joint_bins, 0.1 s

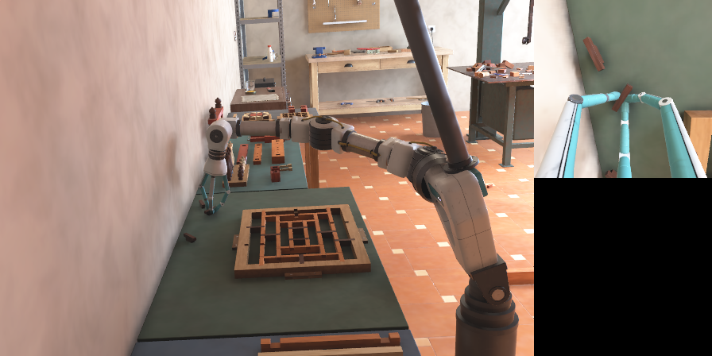R joints 125 46 -111 39 -79 81 28, 814 -504 20, 18 -8 -98, -79 58 -20, 6, tips 0 -12 199, 4 7 197, -4 7 197. Torso joints 124. Base. Camera 549 1380 710, 3 -96 -29, -100 -1 -6

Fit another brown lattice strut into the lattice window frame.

134 129 128 132 126 133 132 31 128 128 128 128 128 128 128 128 128 128 128 128 128
